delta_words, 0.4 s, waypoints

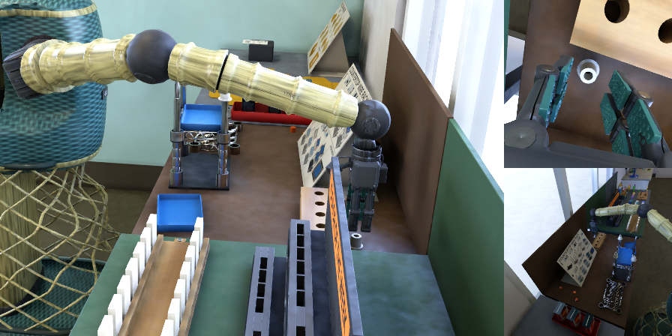R 269 682 1406, 0 100 0, 3 0 100, 45. Base. Camera 753, 2 38 93, 100 -5 0

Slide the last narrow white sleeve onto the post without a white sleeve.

R down 45 tipaway 0 B500500500
